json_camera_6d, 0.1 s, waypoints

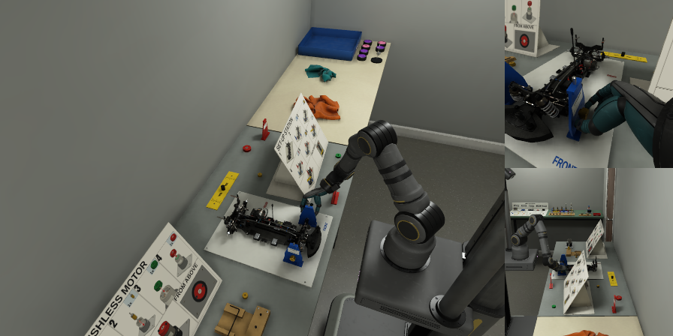R 220 179 1281, -12 99 6, -91 -13 39, 16, tips 13 20 104, 13 60 105, 6 37 62. Base. Camera 1066, -6 -73 -68
{"arm": {"position": [0.220, 0.179, 1.281], "rotation": [-0.394, 0.005, -0.919, -0.911, -0.132, 0.390], "gripper": 0.016, "thumb": [0.013, 0.020, 0.104], "index": [0.013, 0.060, 0.105], "middle": [0.006, 0.037, 0.062]}, "base": [0.000, 0.000, 0.000]}

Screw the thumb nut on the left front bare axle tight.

{"arm": {"position": [0.222, 0.180, 1.282], "rotation": [0.004, 0.192, -0.981, -0.798, -0.591, -0.119], "gripper": 0.009, "thumb": [0.013, 0.026, 0.105], "index": [0.013, 0.056, 0.105], "middle": [0.006, 0.037, 0.061]}, "base": [0.000, -0.001, 0.000]}
